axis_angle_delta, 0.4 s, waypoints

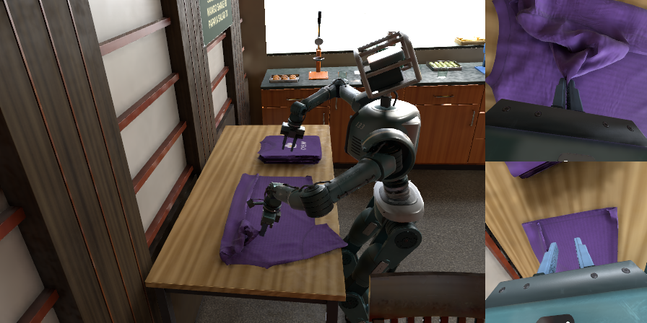R 414 -296 983, 26 0 -97, -97 -2 -26, 33. L 488 198 843, 30 1 -95, 1 -100 0, 4. Base. Camera 296 1410 1811, 18 -87 -46, -98 -16 -7

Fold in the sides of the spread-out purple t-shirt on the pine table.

right position: 0.0 0.0 0.0
left position: -2.0 0.0 -0.2; rotation: -0.03 -1.00 0.02 2.0; gripper: 0.0
base: 0.0 0.0 0.0
